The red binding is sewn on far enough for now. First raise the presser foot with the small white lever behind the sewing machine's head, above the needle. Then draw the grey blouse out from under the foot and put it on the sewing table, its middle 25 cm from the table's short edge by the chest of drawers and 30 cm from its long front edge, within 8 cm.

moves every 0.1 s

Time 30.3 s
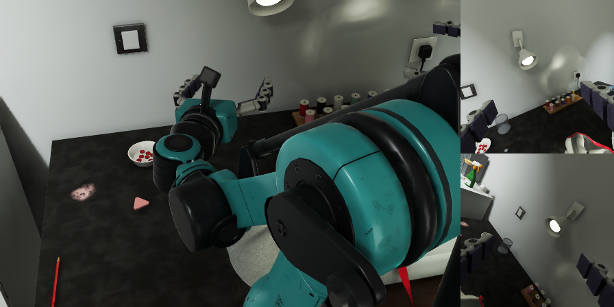C539 R588621478423507563557464574116e603555365 L498618444528507596596489473116e521557309

R500498499 L500499499500500500483
L502503500499502501500
L507509503498504502467
L514519508497509504500
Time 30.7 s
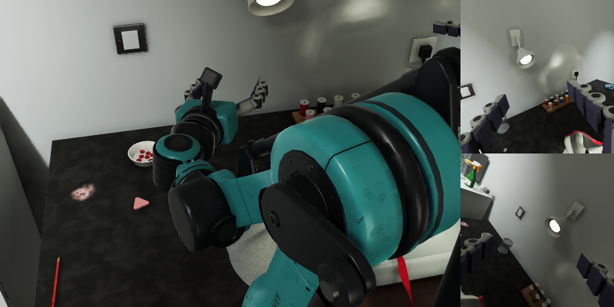C539 R588621478423507563557464574116e603555365 L499620445530508595595490471083e520557310

R499499499 L521528512496513506475
L526536516494516508500
L529542517493518510478
L531544518492519510500
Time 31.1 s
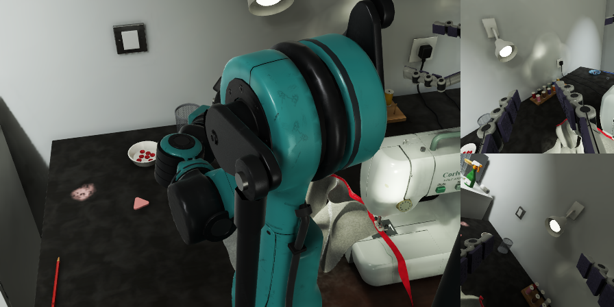C539 R588621478423507563557464574116e603555365 L507631450545516588589496455050e511554326

R500498498 L532546518492520510478
L532546519491521510500
L532546519491521511478
L532546518491521511500
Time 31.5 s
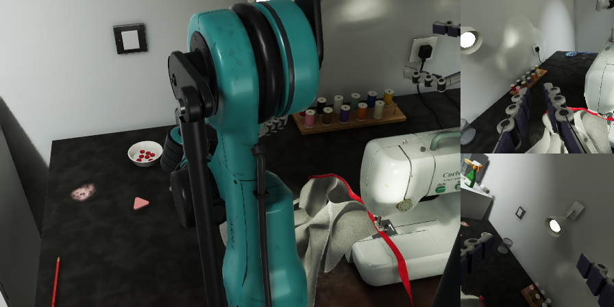C539 R588621478423507563557464574116e603555365 L518646456560529575578502437016e503555346

L532546518492520511478
L532546518492520510500
L532546518492520510500
L532546518492520511500
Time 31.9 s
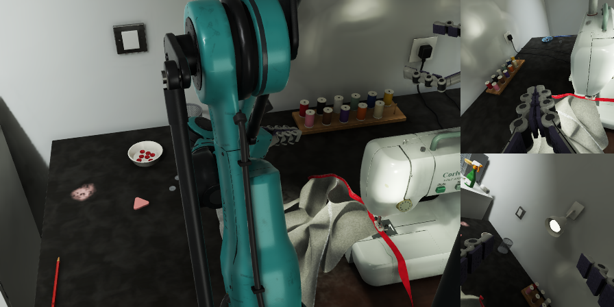C539 R588621478423507563557464574116e603555365 L528661462570542557562504421000e500560363

L532546518492520511500
L531546518492520511500
L531546518492520511500
L530544518492520510500
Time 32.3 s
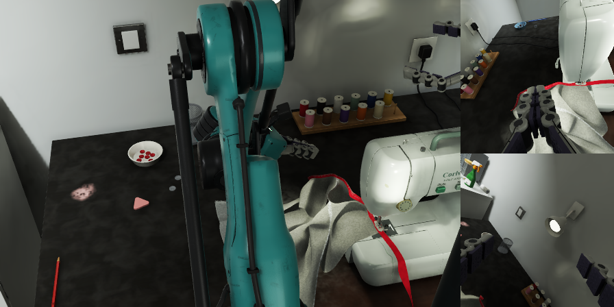C539 R588621478423507563557464574116e603555365 L539677467575554537543504410000e500568378

L528541517493519509500
L524534514494516508500
L518527510495512507500
L512517506497508505500
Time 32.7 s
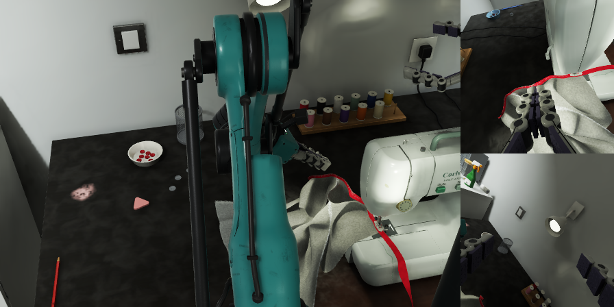C539 R588621478423507563557464574116e603555365 L546688472575563521526501404000e504577390

hold
hold
L500500499
hold
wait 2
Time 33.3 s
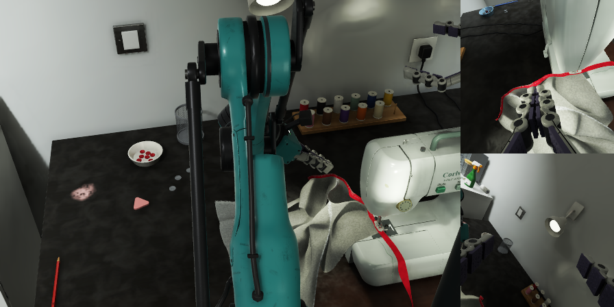C539 R588621478423507563557464574116e603555365 L548690472574564519524500403000e505578392

hold
hold
L499497498
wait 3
L500499499
L507503500500502499500
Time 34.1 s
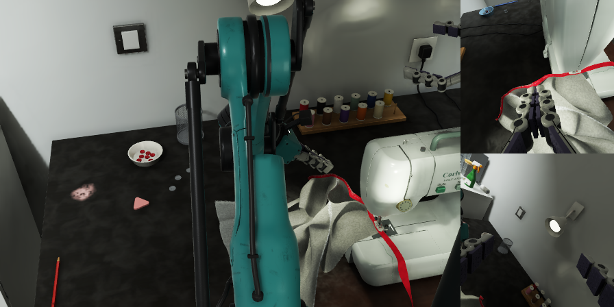C539 R588621478423507563557464574116e603555365 L548689472574564519524500403000e505578392

L516509500500504498500
L527517501500506497500
L536523501501508496500
L542527501501509495500
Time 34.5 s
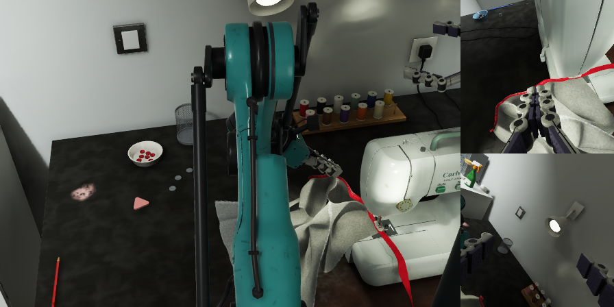C539 R588621478423507563557464574116e603555365 L555694473577562515519500402000e507583397

L544528501501510495500
L540526501501508496500
L534522500501506497500
L528519500501504498500
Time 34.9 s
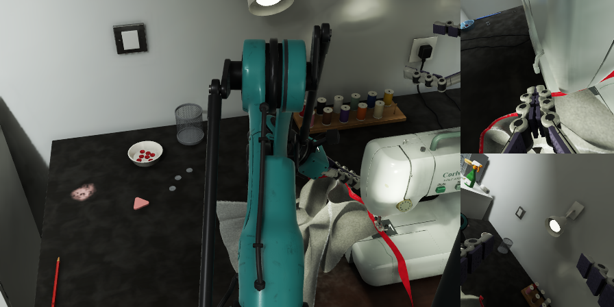C539 R588621478423507563557464574116e603555364 L568703473581558508509500400000e513593404

L525516501
L523514501500501499500
L520512502
L513504502
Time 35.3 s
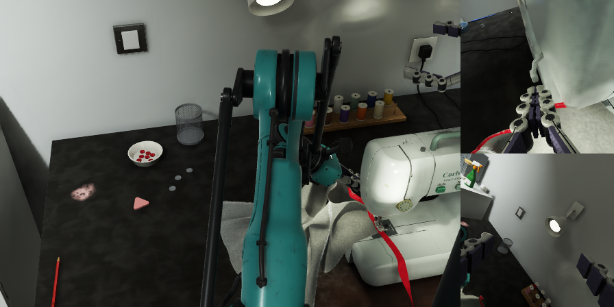C539 R588621478423507563557464574116e603555364 L576708473582557506508500400000e517598407

L506496503
L500489506
L497486510
L496484512
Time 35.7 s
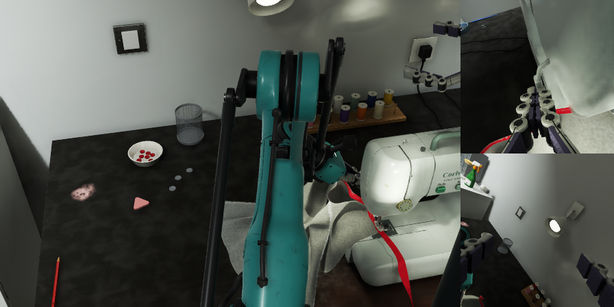C539 R588621478423507563557464574116e603555364 L577707475582558506508500400000e518598407

L497482512
L498481509
L499480506
L499482503
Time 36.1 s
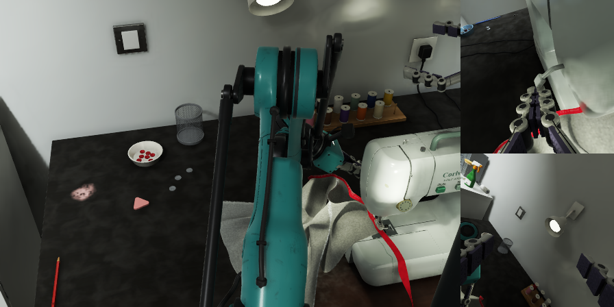C539 R588621478423507563557464574116e603555364 L576702479581558506508500400000e517596406

L499484502
L499488501
L499491500
L496494499
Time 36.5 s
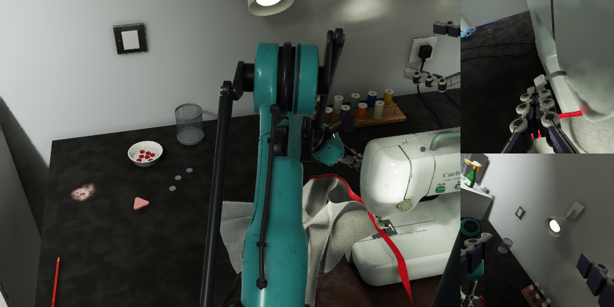C539 R588621478423507563557464574116e603555365 L576698480582558506508500400000e517593404

L491496497
L482498495
L474499492500500500510
L467501488500498502500
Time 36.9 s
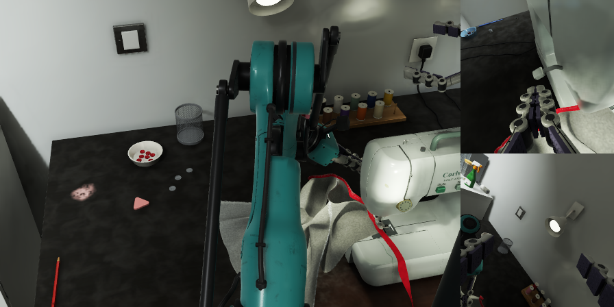C539 R588621478423507563557464574116e603555365 L572698479582557506508500400000e514593404

L464504484499496504527
L465508479499494506500
L468512476498492509530
L475514474498491510500
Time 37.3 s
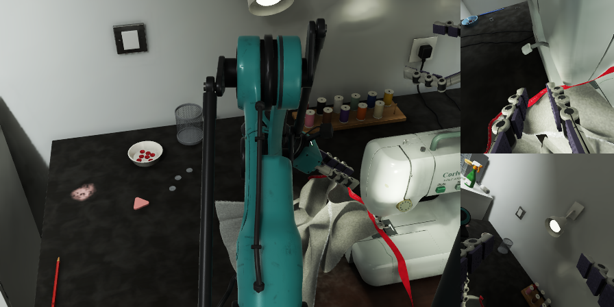C539 R588621478423507563557464574116e603555365 L561700474578562510513500401038e510589402

L482515473498491510525
L491514475498493508500
L497512479499495507500
L500508485
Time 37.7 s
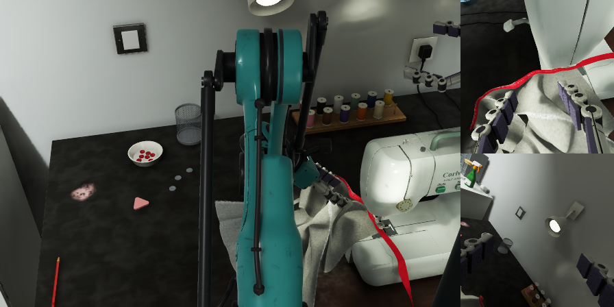C539 R588621478423507563557464574116e603555365 L557705466571569516522500402063e510586399

hold
hold
hold
hold
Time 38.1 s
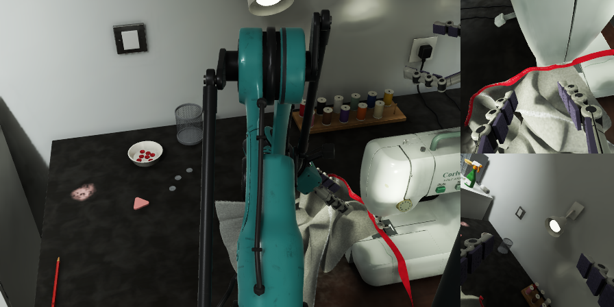C539 R588621478423507563557464574116e603555365 L557707465569571517523500403063e511585398

L505503500
L510509502
L515514503
L516516504
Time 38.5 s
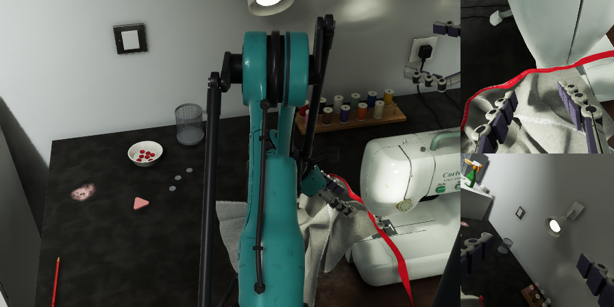C539 R588621478423507563557464574116e603555365 L560710465569571516523500403063e512587400

L516515504
L513513503
L509508501
L504504500
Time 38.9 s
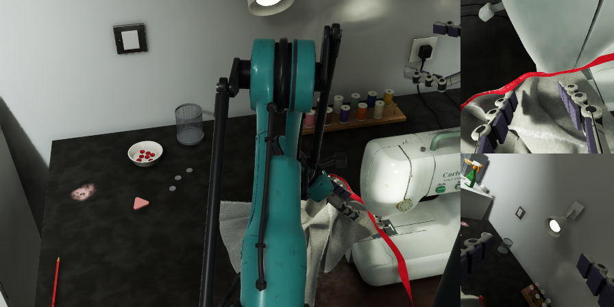C539 R588621478423507563557464574116e603555365 L564714466569571516523500403063e515591403

hold
L500499499500500500460
L500498499500500500460
L500498499500500500460
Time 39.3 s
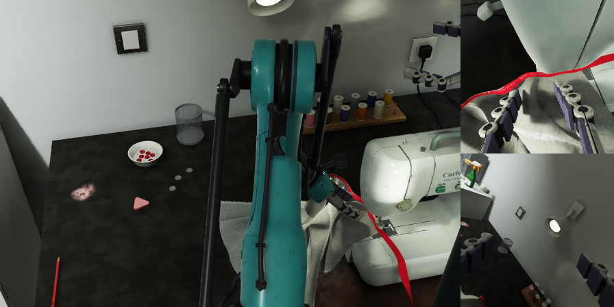C539 R588621478423507563557464574116e603555365 L564714466569571516523500403041e515592403

L500498499500500500460
L499498499500500500472
hold
hold
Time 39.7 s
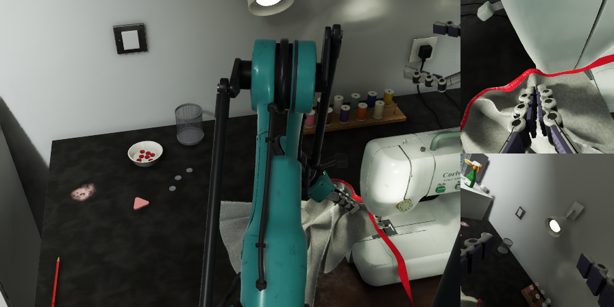C539 R588621478423507563557464574116e603555365 L564714466569571516523500403002e515592403

hold
hold
L495497503500499500500
L489495509
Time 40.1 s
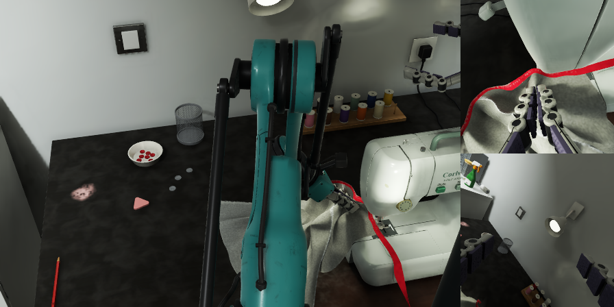C539 R588621478423507563557464574116e603555365 L564714467569571516523500403002e515592403

L480491516500498500500
L472488520500497500500
L467484521500495500500
L464481520500494500500
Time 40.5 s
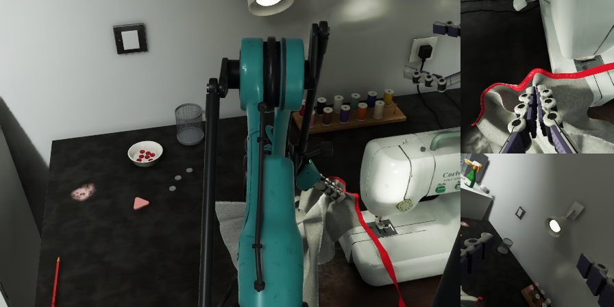C539 R588621478423507563557464574116e603555365 L556711474568571518526500404002e511591403

L459475516501492500500
L455470512501491500500
L450464506501489500500
L448459501500488500500
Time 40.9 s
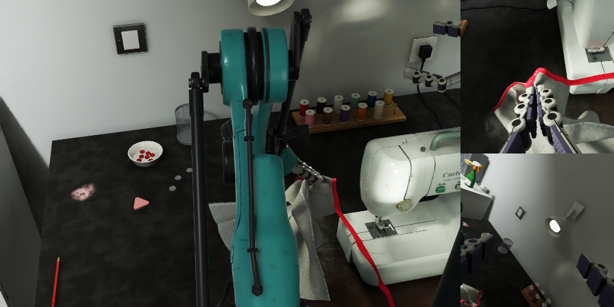C539 R588621478423507563557464574116e603555365 L542702478566571525536500407002e505585398

L446456497500487500500
L446455496500486500500
L446456495501486500500
L446456496501486500500
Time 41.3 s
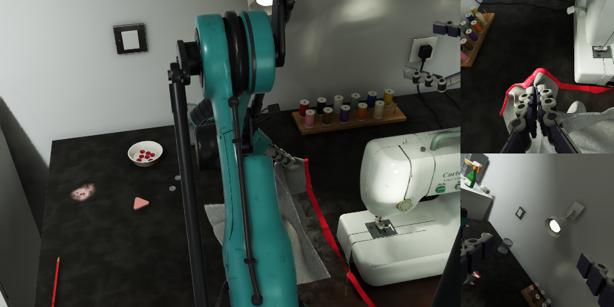C539 R588621478423507563557464574116e603555365 L525688478561571535549500413002e499575388

L448457496501486500500
L450459496500487500500
L457464496500489500500
L466471497500491500500
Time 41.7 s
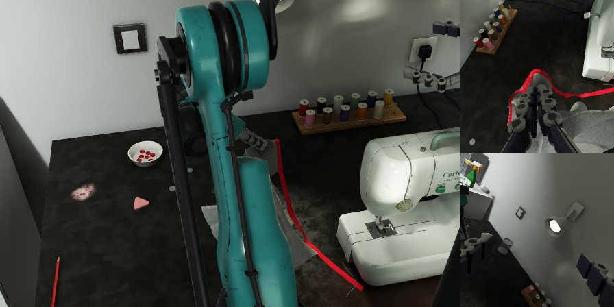C539 R588621478423507563557464574116e603555365 L509676478556571542560500420002e496568377

L478481498
hold
hold
hold
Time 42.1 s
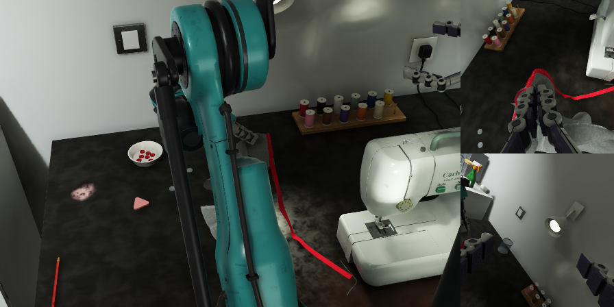C539 R588621478423507563557464574116e603555365 L505673478555571544563500422002e495566373

hold
hold
hold
hold
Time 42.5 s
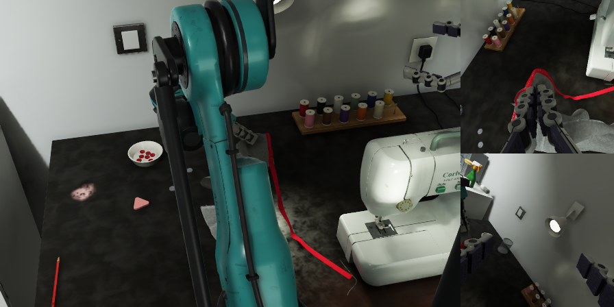C539 R588621478423507563557464574116e603555365 L505673478555571545563500422002e495566373

hold
hold
hold
L498499498500499500500
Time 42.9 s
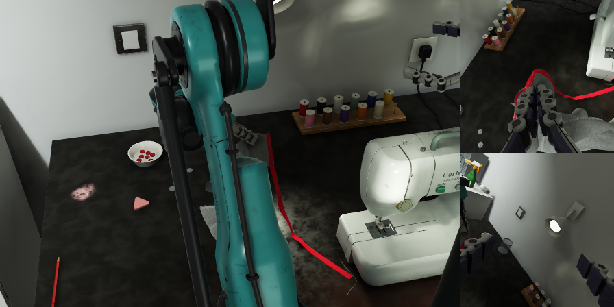C539 R588621478423507563557464574116e603555365 L505673478555571544563500422002e495566373

L488501494500497500500
L476503489500495500500
L460506482500492500500
L448509477500490500500
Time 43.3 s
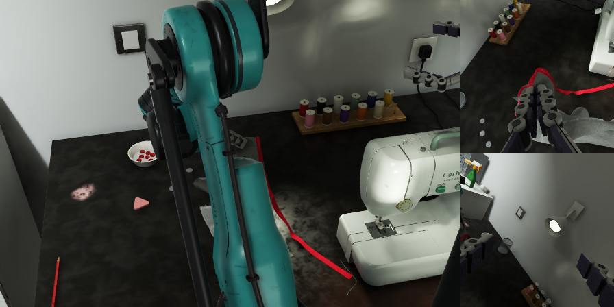C539 R588621478423507563557464574116e603555365 L497674475552571548568500426002e493565372

L440511474499488500500
L436513472499487501500
L435514472499486501500
L435517471499487501500
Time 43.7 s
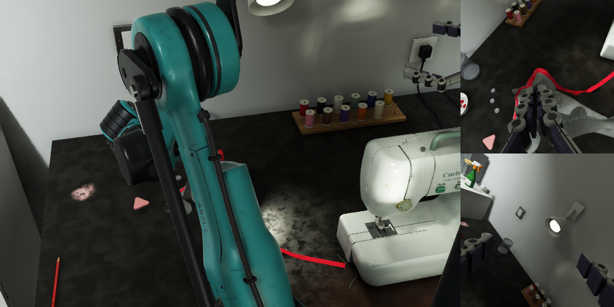C539 R588621478423507563557464574116e603555365 L477679467545571554577500436002e486566370

L438521472499488501500
L441526472499489501500
L446530474499491501500
L451534475498492501500
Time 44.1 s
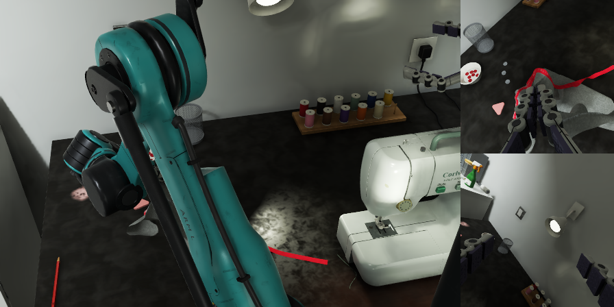C539 R588621478423507563557464574116e603555365 L458687459538571559584500446002e477570370

L455538476498493501500
L457541477498494501500
L458542477499495501500
L459543477499496501500
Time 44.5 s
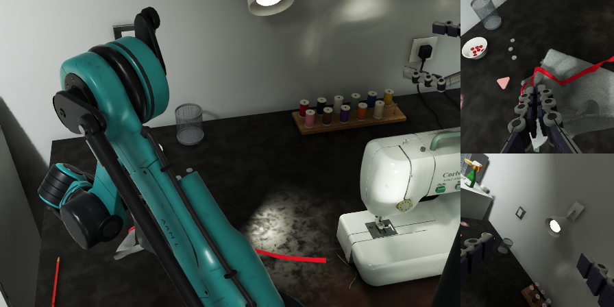C539 R588621478423507563557464574116e603555365 L444701453534572560587500451002e466578374

L459543477498496501500
L460543477498495501500
L460543478498495501500
L460543477499495501500
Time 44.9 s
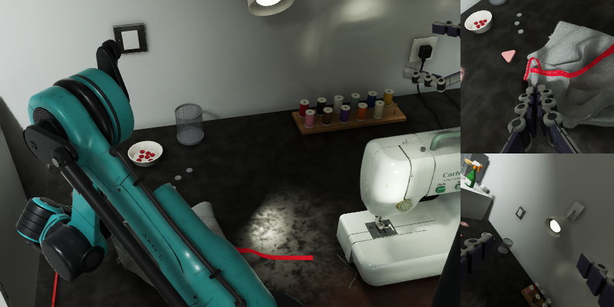C539 R587621478423507563557464574116e603555365 L431715447531573561590500456002e454589375

L461542478499495501500
L463540479499496501500
L469533482498496501500
L476525486
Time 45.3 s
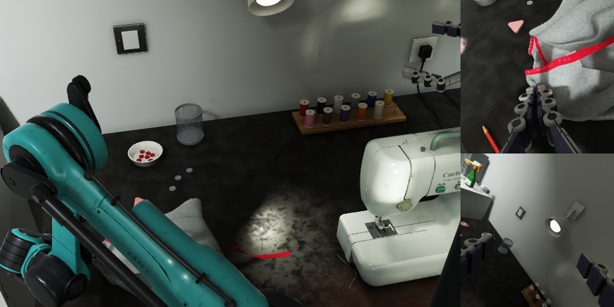C539 R587621478423507563557464574116e603555365 L419727441527574562591500460002e444601374

L485515491
hold
hold
hold
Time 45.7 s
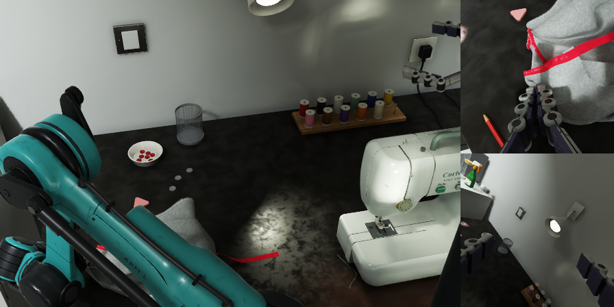C539 R587621478423507563557464574116e603555365 L416731440526575561592500460002e441604374

hold
hold
hold
hold
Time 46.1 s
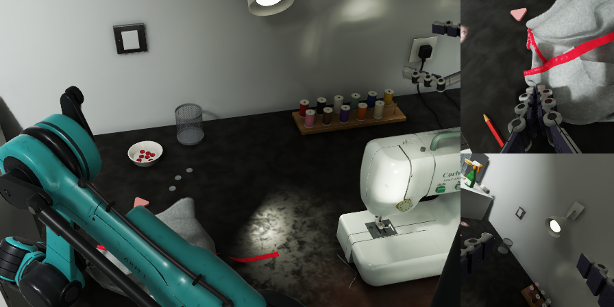C539 R587621478423507563557464574116e603555365 L416731440526575561592500460002e441604374

L502498500
hold
hold
hold
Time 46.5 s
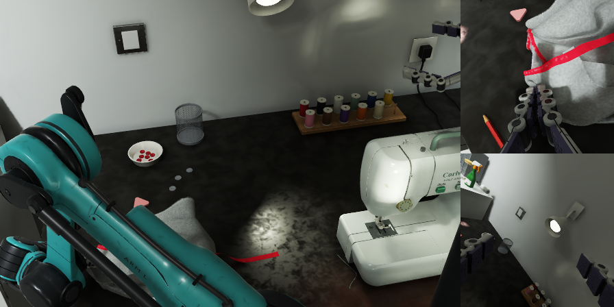C539 R587621478423507563557464574116e603555365 L416730440526575561592500460002e441604374

hold
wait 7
L501498499500500500540
L501498499500500500540
L501498499500500500540
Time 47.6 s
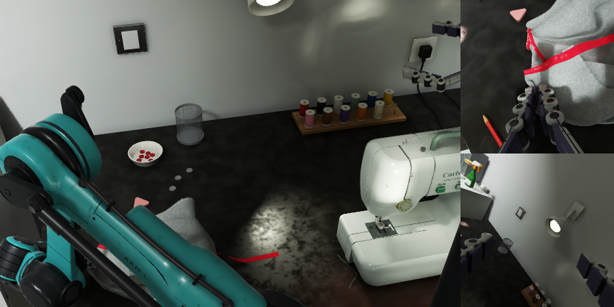C539 R587621478423507563557464574116e603555365 L416730440526575561592500460014e441604374

L501498499501500500540
L501498500501500500533
hold
hold
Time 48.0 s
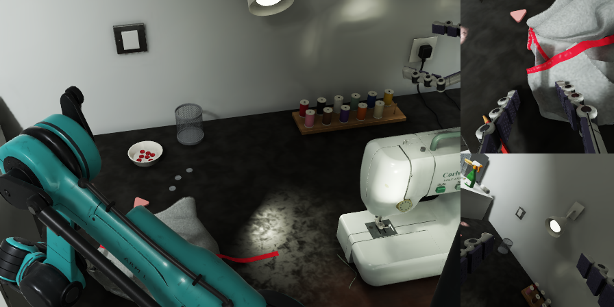C539 R587621478423507563557464574116e603555365 L416730440527574562592500460058e441604374

hold
L500496497
L498491493
L496484488
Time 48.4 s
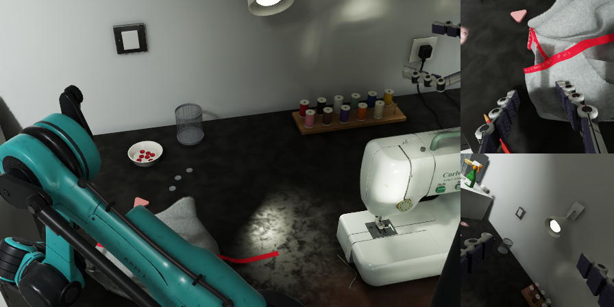C539 R587621478423507563557464574116e603555365 L416729439527574562592500460058e441604373

L494477483
L494470480
L494462480
L495455482
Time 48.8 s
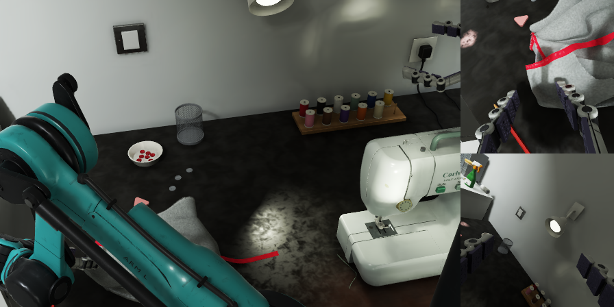C539 R587621478423507563557464574116e603555365 L413720433527574562592500460058e443597368

L495450485
L497451488
L498457491
L499468493
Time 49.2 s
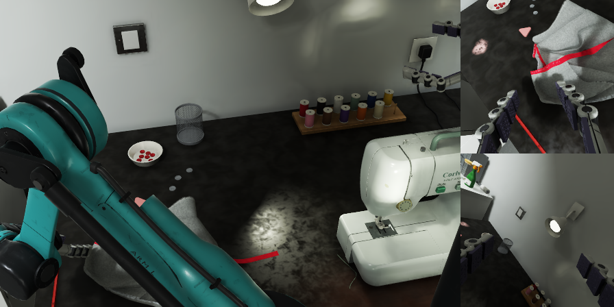C539 R587621478423507563557464574116e603555365 L412706430527574561592500460058e449585362

L499480496
hold
L500495499
hold
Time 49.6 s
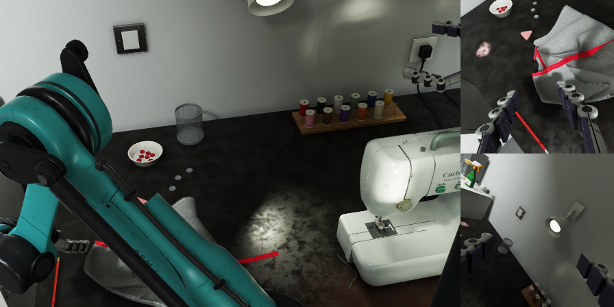C539 R587621478423507563557464574116e603555365 L412703429527574562592500460058e451582361

hold
hold
hold
hold
